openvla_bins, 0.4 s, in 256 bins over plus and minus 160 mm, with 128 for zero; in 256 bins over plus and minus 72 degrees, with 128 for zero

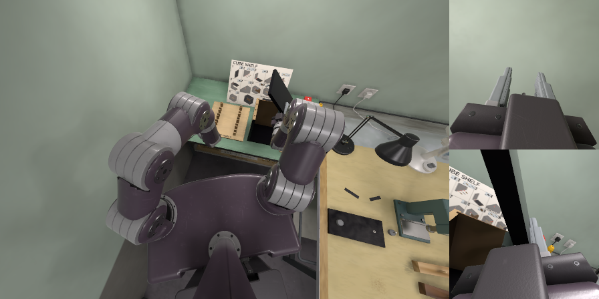R 315 -226 868, 27 -88 39, 73 -8 -68, 20. L -202 -199 757, -67 -68 31, 0 41 91, 42. Base. Camera 1850, 0 -41 -91

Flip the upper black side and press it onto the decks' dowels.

139 134 138 114 173 108 0 128 128 128 128 128 128 115 128 128 128
